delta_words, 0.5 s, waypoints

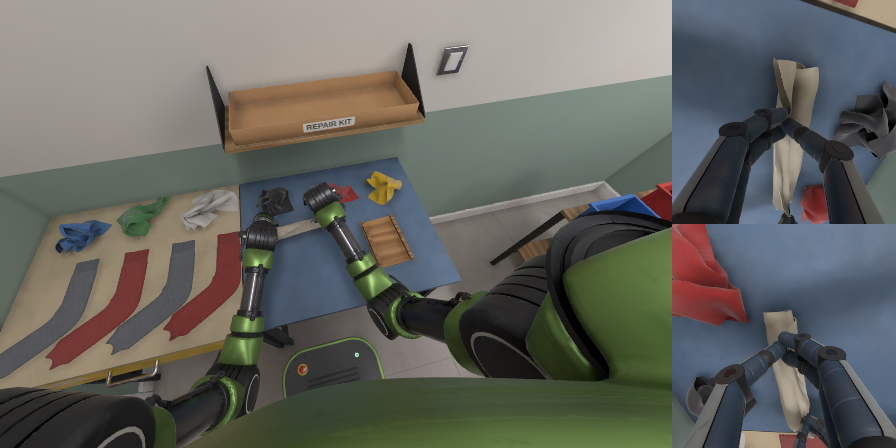R -64 754 499, -2 100 8, 24 8 -97, 0, tips 0 -6 146, 12 2 147, -12 4 147. L -233 775 428, -6 97 25, -28 -25 93, 0, tips 0 6 146, 12 -5 148, -12 -4 148. Base. Camera 1604, 0 85 52, 100 0 0

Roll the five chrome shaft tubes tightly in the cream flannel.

R left 6 down 14 away 26 tipaway 3 open 1t500520490i500485493m500486493 L left 1 down 1 away 6 tipaway 4 tipleft 1t500486493i500513494m500513494 B500500500
